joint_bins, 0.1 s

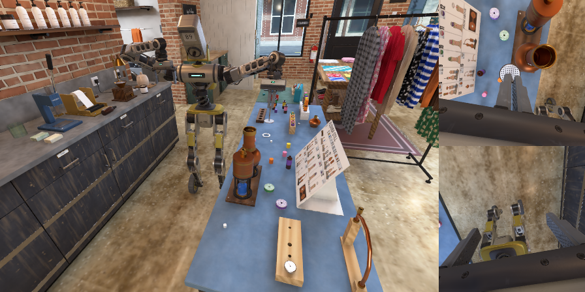R joints 133 41 -95 114 -50 99 -106, 316 -134 435, 0 0 -100, 0 -100 0, 110. L joints 99 7 68 54 112 106 -65, 544 493 386, 29 -5 -96, -15 -99 1, 5. Torso joints 452. Base. Camera 1535 462 751, -84 -19 -51, -20 98 -4

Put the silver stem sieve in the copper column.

128 128 128 128 128 128 128 255 128 128 128 127 128 128 128 0 128 111 128 123
